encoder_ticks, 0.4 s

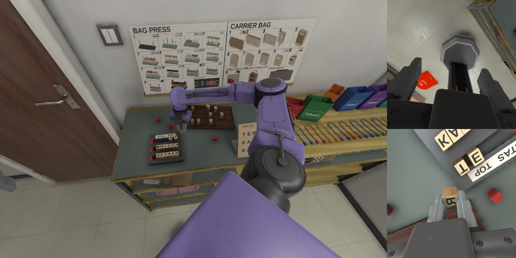R joints 89 71 76 101 -67 -90 -58, 484 -367 92, 0 0 -100, 90 44 0, 21. L joints 152 41 54 106 98 110 -165, 427 176 406, 0 0 -100, 0 -100 0, 94. Torso joints 780. Head -46 51. Camera 103 -55 691, 44 -45 -78, -72 -69 0
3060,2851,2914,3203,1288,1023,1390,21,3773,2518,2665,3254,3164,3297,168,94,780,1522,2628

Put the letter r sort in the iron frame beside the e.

3046,2790,2945,3190,1298,1003,898,0,3772,2518,2665,3255,3164,3296,169,94,781,1523,2628
